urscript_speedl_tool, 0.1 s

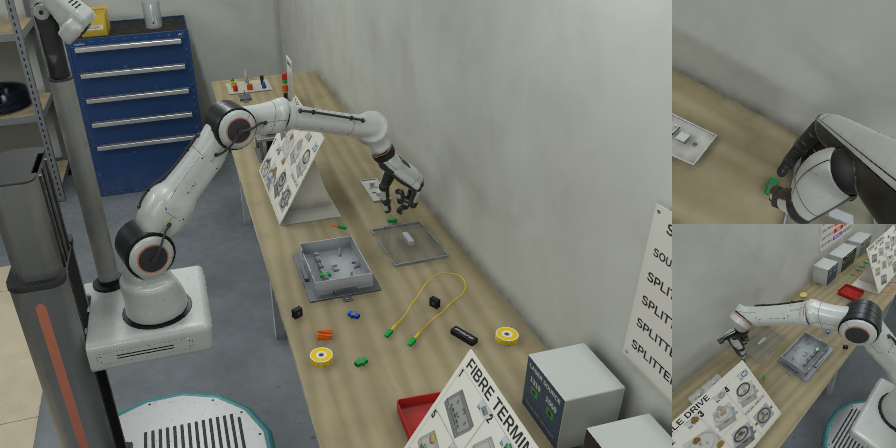R 144 905 1727, -21 98 6, 97 20 14, 5, tips 21 47 176, 23 85 178, 8 62 106, -14 57 94, -30 55 85. Base. Camera 952, -2 48 88, 100 4 0

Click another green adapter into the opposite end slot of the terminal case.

speedl(in_tool([0.001, 0.014, 0.054, 0.00, 0.00, 0.00]), a=5)
rq_move(245)
set_thumb([0.000, 0.000, 0.000])
set_index([0.000, 0.000, 0.000])
set_middle([0.000, 0.000, 0.000])
set_ring([0.000, 0.000, 0.000])
set_little([0.000, 0.000, 0.000])
set_base([0.000, 0.000, 0.00])
